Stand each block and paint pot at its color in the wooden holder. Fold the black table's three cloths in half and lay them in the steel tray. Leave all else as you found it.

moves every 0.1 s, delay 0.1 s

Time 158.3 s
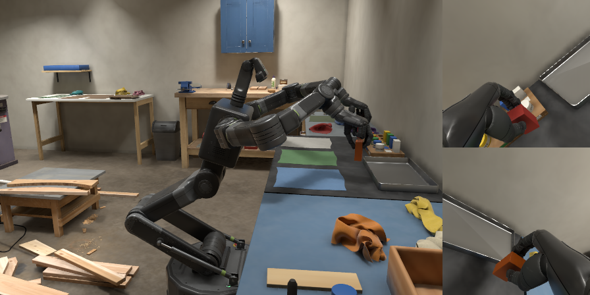C513 R624581579519598493589480459019t515527624i524560625m507561625r490543556l478542551e536559539 L658580673518598489407520532019t515472625i524439626m506438625r490457556l478458551e593551756

B518556528
B519561531
B520563531
B520563531
B519560530
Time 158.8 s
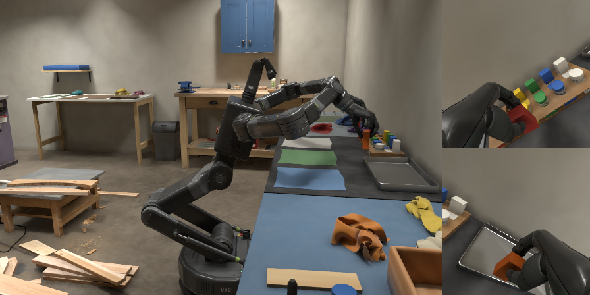C513 R646580623519598494593480469019t515527624i524560625m507561625r490543556l478542551e561559571 L670580720519598491404520522019t515472625i524439626m507438625r490457556l478458551e596551793

B517555528
B515545523
B512535517
B507522511
hold
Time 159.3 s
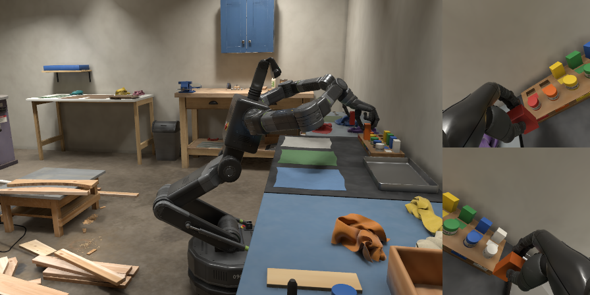C513 R661580661520598495595480477019t515527624i524560625m507561625r490543556l478542551e582559605 L676581760519598492403520513019t515472625i524439626m507438625r490457556l478458551e596551829

hold
hold
hold
hold
Lt504476492
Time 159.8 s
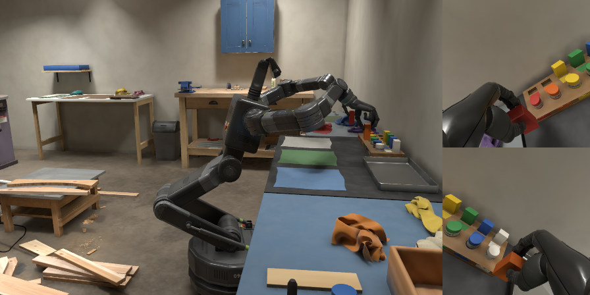C513 R661581660520598496595480477019t515527624i524560625m507561625r490543556l478542551e583559606 L676580759519598492403520513019t515472625i524439626m507438625r490457556l478458551e596551830

hold
hold
hold
hold
hold
L505499498
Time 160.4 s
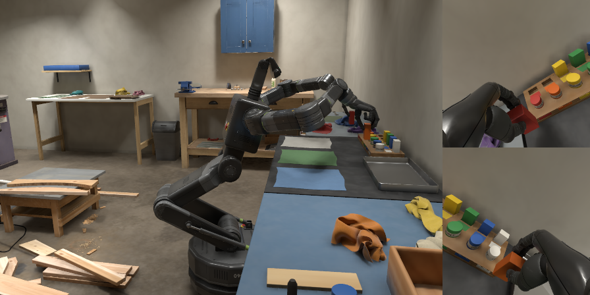C513 R661581661520598496595480477019t515527624i524560625m507561625r490543556l478542551e583559606 L676581759519598492403520513019t515472625i524439626m507438625r490457556l478458551e596551830

L512499494
L523500489
L532501486
L538501483
L540501482
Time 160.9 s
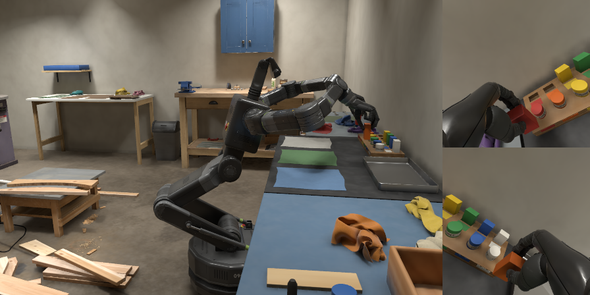C513 R661581660520598496595480477019t515527624i524560625m507561625r490543556l478542551e583559606 L686581755519598492403520513019t515472625i524439626m507438625r490457556l478458551e601552823

L540500481e519503456
L540502482
L540504483
L538509484500500499500
L527518489
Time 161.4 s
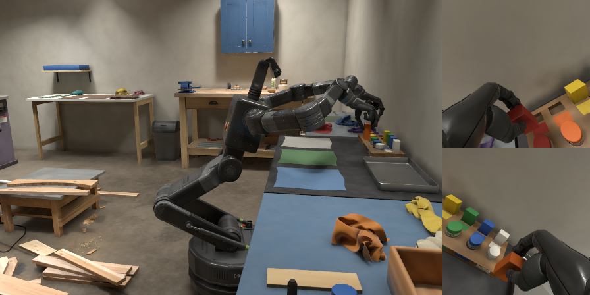C513 R661581660520598496595480477019t515527624i524560625m507561625r490543556l478542551e583559606 L705583746519598492403519514019t515472625i524439626m507438625r490457556l478458551e609554803

L515525495
L506523500
L502516501
hold
hold
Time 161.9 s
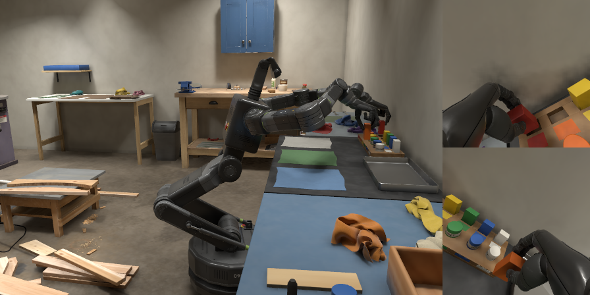C513 R661581661520598496595480477019t515527624i524560625m507561625r490543556l478542551e583559606 L712592744519598493403520514019t515472625i524439626m507438625r490457556l478458551e613561794

hold
L498499501
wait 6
L498498501
hold
Rt503523493m499493498
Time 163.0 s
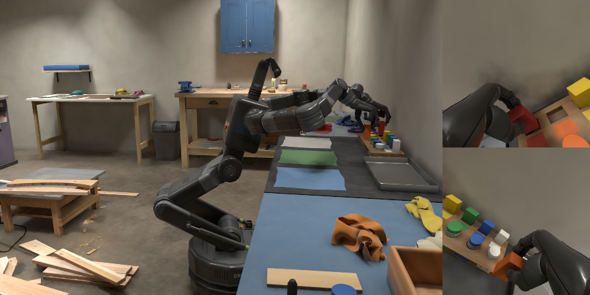C513 R661581660520598496595480477019t515527624i524560625m507561625r490543556l478542551e583559606 L712592744519598493403520514019t515472625i524439626m507438625r490457556l478458551e613561794

hold
hold
L499499501500501500500
L499500502499502499500
L499501503499503499500
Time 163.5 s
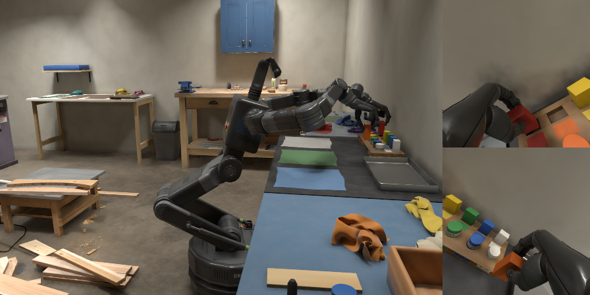C513 R661581660520598496595480477019t515527624i524561625m506562626r490543556l478542551e583559606 L712592744519598492403520514019t515472625i524439626m507438625r490457556l478458551e613561794

L499502503
hold
L498502501
L498502501
L498504501
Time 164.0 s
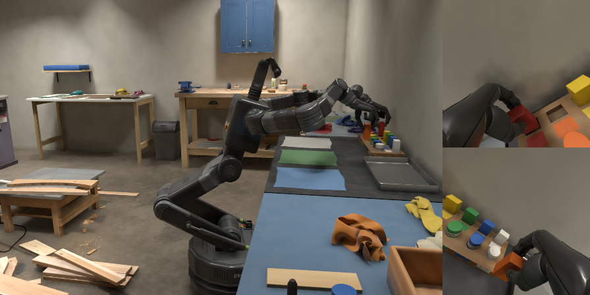C513 R661581660520598496595480477019t515527624i524561625m506562626r490543556l478542551e583559606 L712594744520598491404521516019t515472625i524439626m507438625r490457556l478458551e613562795

L499503501
L499504501
L499504501
L498504501
L498504501
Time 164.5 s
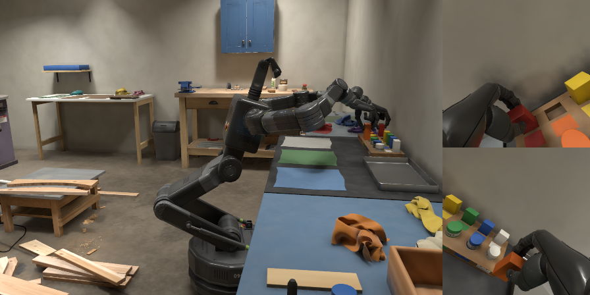C513 R661581660520598496595480477019t515527624i524561625m506562626r490543556l478542551e583559606 L712596744520598491404521516019t515472625i524439626m507438625r490457556l478458551e613564796

L498504501e500500499
L499504501
L499503501
L499504501
L498505500
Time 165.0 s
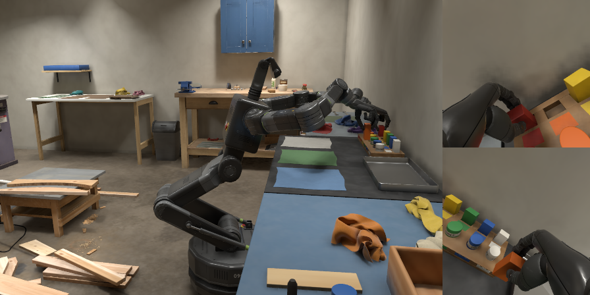C513 R661581660520598496595480477019t515527624i524561625m506562626r490543556l478542551e583559606 L712599744520598491404521516019t515472625i524439626m507438625r490457556l478458551e613564796

L498504501i498513496
L498504501
L498505501
L499499501
hold
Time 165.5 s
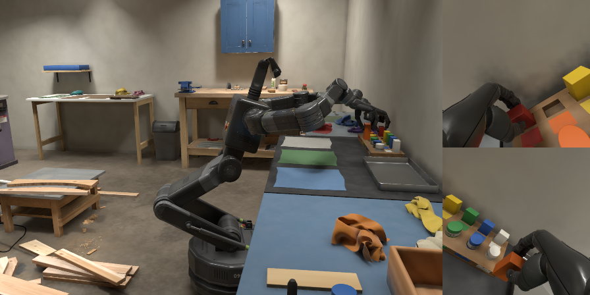C513 R661580660520598496595480477019t515527624i524561625m506562626r490543556l478542551e583559606 L712600744520597491404522516019t515471624i524438626m507437625r490457556l478458551e613565797

hold
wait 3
Lt503481494i498512496m499508497
L498499500t501493498i499504499m500503499
Lt500501500i500499500m500499500
Lt500501500
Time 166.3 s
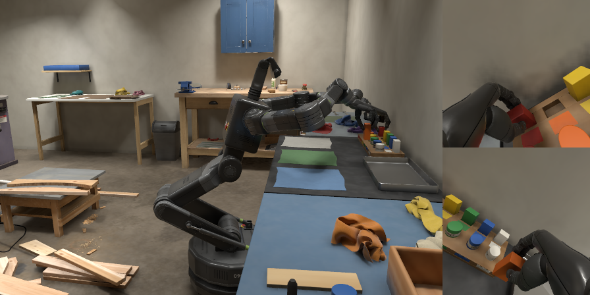C513 R661581660520598496595480477019t515527624i524561625m506562626r490543556l478542551e583559606 L712600744520598491404521516020t515472624i524438626m507437625r490457556l478458551e613564797

Lt500501500i500498500m500498500
Lt500502500i500498500m500498500
Lt500504500i500494500m500495500r500500501l500500501
Lt500505500i500493499m500494500r500502504l500501504
Lt500502500m500496500r500501503l500501503
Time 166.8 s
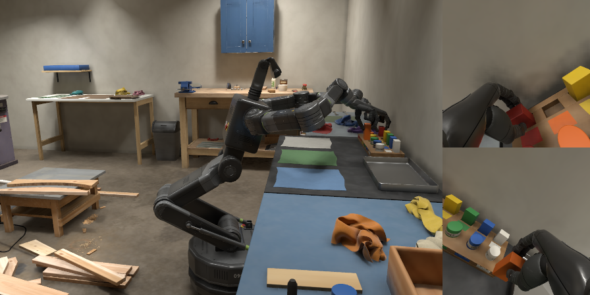C513 R661581660520598496595480477019t515527624i524561625m506562626r490543556l478542551e583559606 L712600744520598491404521516029t515477625i524432626m507432625r490457556l478458551e613565797

Li499498499r500502506l501502505
Lt500499500l500500503
L498497501r500500504l500500503
L497495502t500499500r500500502
L497487501r500500502l501500501
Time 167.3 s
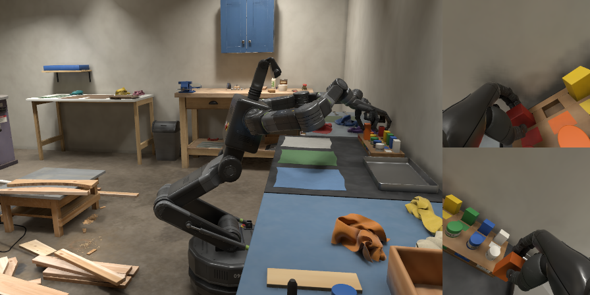C513 R661581660520598496595480477019t515527624i524561625m506562626r490543556l478542551e583559606 L712600744520598491404521516033t515477625i523429625m507429625r490460563l478460557e613564797

L498479501r500500502l501500501
L498472501
L498471501r500500501l500501501
L498479501
hold
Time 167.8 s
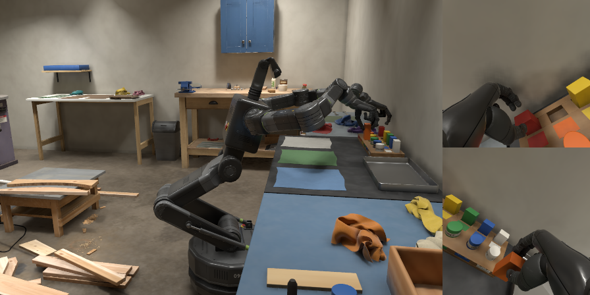C513 R661581660520598496595480477019t515527624i524561625m506562626r490543556l478542551e583559606 L711589744520598491404521516033t515477625i523429625m507429625r490460566l478460559e612560795

Ll501500501
hold
hold
L492497502500499501500t500501500
L483495504501498502500t500503500i500498500m499497500
L471493506503498503500e493488522
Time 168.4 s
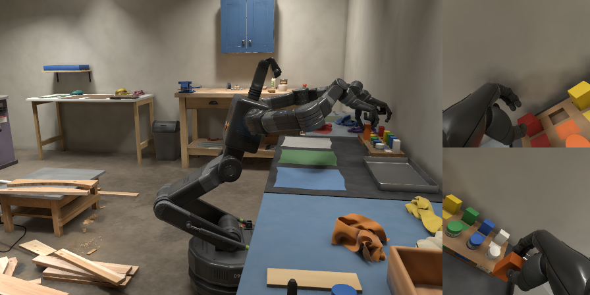C513 R661581660520598496595480477019t515527624i524561625m506562626r490543556l478542551e583559606 L710588744519598492403520516033t515477625i523429625m507429625r490460566l479461560e612559797

L462492508504497504500i500498500e491484526
L455492509503496504500t500502500i500498500m500498500
L451495510502496505500t500502500i500497500m500498500
L450499511501496504500t500502500
L450501512500497504500t500502500i500498500m500498500e485494533
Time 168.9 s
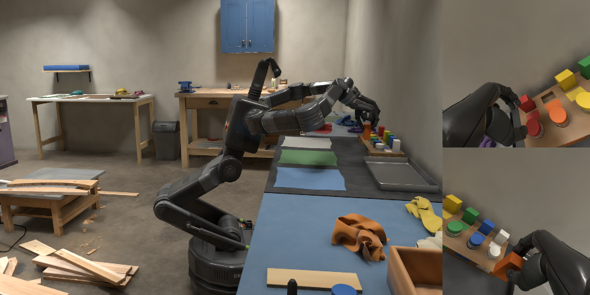C513 R661581660520598496595480477019t515527624i524561625m506562626r490543556l478542551e583559606 L691586748514599497402514511041t515481624i523425625m506425625r490460566l479461560e606552812

L450503513499497504500t500502500e484494532
R499498502 L451503513498497504500t500502500i500498500m500498500e484496530
R502499507 L450504513498496504500e484496527
R506498515 L451504512498497504500t500502500i500498500m500498500
R511498526 L450503512498497504500
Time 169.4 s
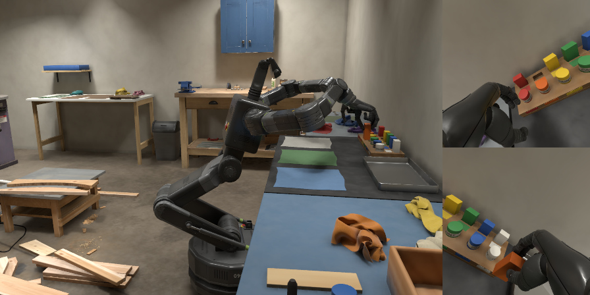C513 R661581661520598496595480477019t515527624i524561625m506562626r490543556l478542551e583559606 L670587753510599496401510506046t515483624i523423625m506423625r490460566l479461560e599550824

R515499535 L450504513498497504500t500502500i500498500m500498500
R518499541 L451503513498496504500
R519499543 L451503513499497504500t500502500i500498500e483498520
R519498544 L450503512499497504500m500499500e482498519
R520498545 L450503512498497503500t500502500m500499500e481498518
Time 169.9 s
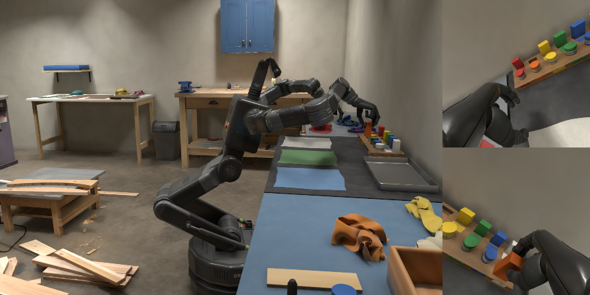C513 R670581679520598496595480477019t515527624i524561625m506562626r490543556l478542551e598554621 L645590759505600493400505499051t515486624i523420625m506420625r490460566l479461560e589550838

R520499545 L455504511498497503500m500499500e483500517
R521498545 L461503510499497503500i500499500m500499500
R520497544 L471500507499498503500
R519499544 L480501504
R521500543 L491500501
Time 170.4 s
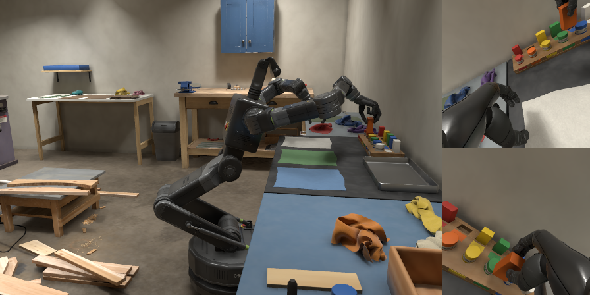C513 R679580700519598496595480477019t515527624i524561625m506562626r490543556l478542551e610552640 L627591763501600491400501495053t514487624i523419625m506419625r490460566l479461560e582550844

R523499541
R528499537
R533498533
R537498529
R538499527
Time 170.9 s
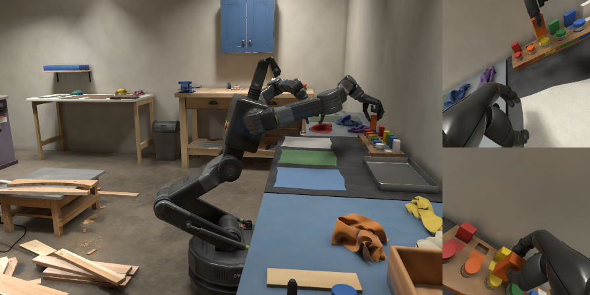C513 R691580717519598496595480477019t515527624i524560625m506562626r490543556l478542551e615551658 L625592763501600491400500495053t514487624i523419625m506419625r490460566l479461560e582550844

R536505523
R532513520
R522523511
R512529504
R504525498
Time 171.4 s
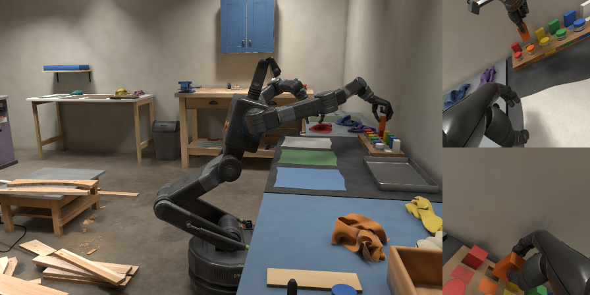C513 R707586728519598496595480477019t515527624i524560625m506562626r490543556l478542551e618557680 L625592764501600491400500495053t514487624i523419625m506419625r490460566l479461560e582550844

R501517498
R500507498
hold
L499499500
hold
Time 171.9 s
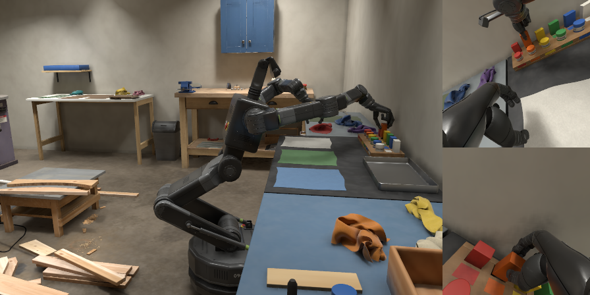C513 R708593728520598496595480477019t515527624i524560625m506562626r490543556l478542551e619559679 L625592763501600491400500495053t514487624i523419625m506419625r490460566l479461560e582550844

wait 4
R498498497 L499499497
hold
hold
L500498499
R499499499
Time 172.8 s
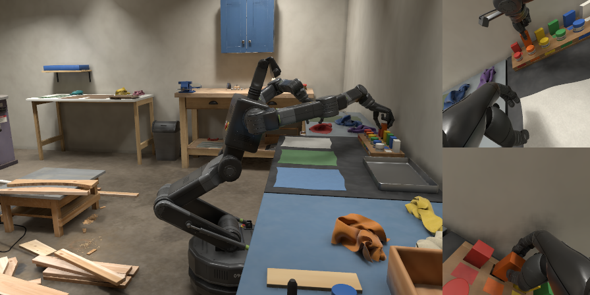C513 R708593727520598496595480477019t515527624i524560625m506562626r490543556l478542551e619559678 L625592763501600491400500495053t514487624i523419625m506419625r490460566l479461560e583549844

hold
R499500499499500500500
R500500500498500499500
R500501500497500498500
hold
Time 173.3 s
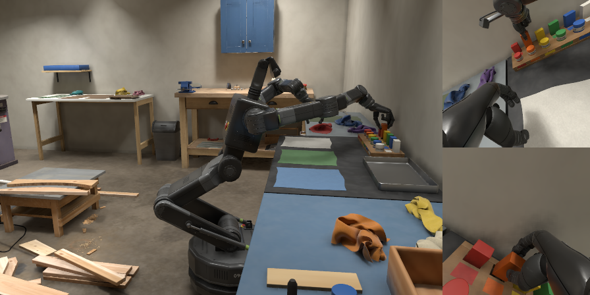C513 R709593728521598494595478478019t515527624i524560625m506562626r490543556l478542551e619559679 L626592763501600491400500495053t514487624i523419625m506419625r490460566l479461560e583549844

R499501499
R499501499
R499503499
R498503499
R498504499
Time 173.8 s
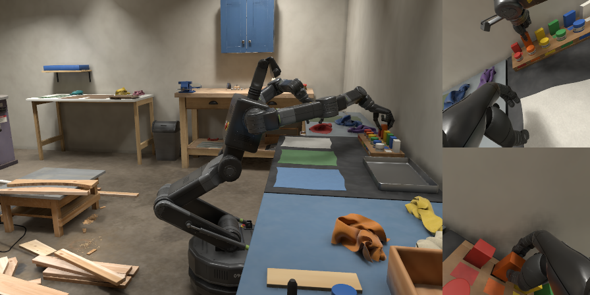C513 R709595728521597493595477478019t515527624i524560625m506562626r490543556l478542551e619560679 L626592763501600491400500495053t514487624i523419625m506419625r490460566l479461560e583549844

R499504499
R499504499
R499504499
R498504499
R499505499
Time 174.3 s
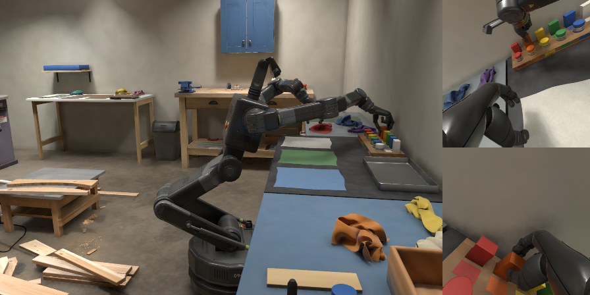C513 R709597728522597493595477478019t515527624i524560625m506562626r490543556l478542551e619561679 L626592763501600491400500495053t514487624i523419625m506419625r490460566l479461560e583549844

R499504499
R499504499
R498503499
R499504499
R499504499i498488496m500492497
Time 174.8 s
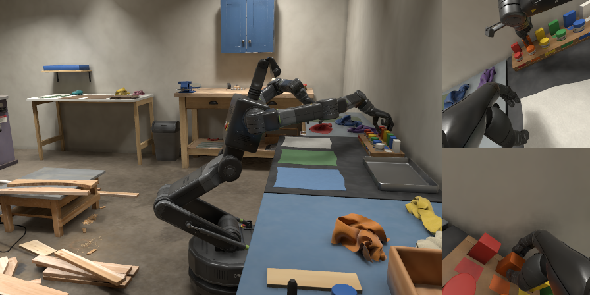C513 R709600728522597493595477478019t515527624i524561625m506562626r490543556l478542551e619562678 L626592763501600491400500495053t514487624i523419625m506419625r490460566l479461560e583549844

R499504499
R499499499
hold
hold
hold
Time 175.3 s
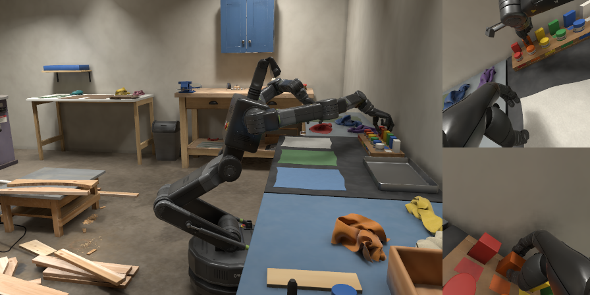C513 R709600728521597493595477478019t515527624i524561626m507562626r490543556l478542551e619563679 L626592763501600491400500495053t514487624i523419625m506419625r490460566l479461560e583550844

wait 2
Rt503521493m499492496
Rt501510497i499494498m499496498
Rt500499500i500501500m500500501
Rm500501500
Rt500499500i500502500m501502500
Rt500499500i500502500m500502500
Rt500497500i500503500m500503500
